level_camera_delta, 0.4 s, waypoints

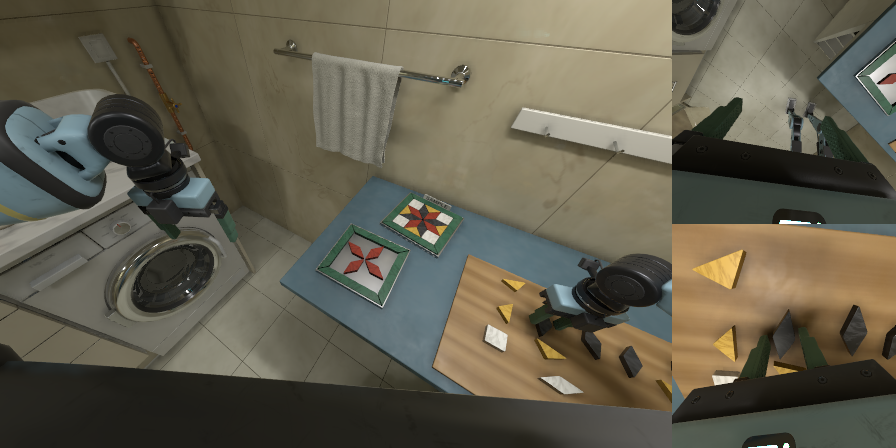R 496 546 177, 1 100 0, 96 0 -27, 41. L -264 344 280, 0 100 0, 100 0 -7, 110. Base. Camera 1355, 0 75 66, 100 0 0

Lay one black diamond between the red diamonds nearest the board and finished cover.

R500500500500500500483 L500500500 B500500500
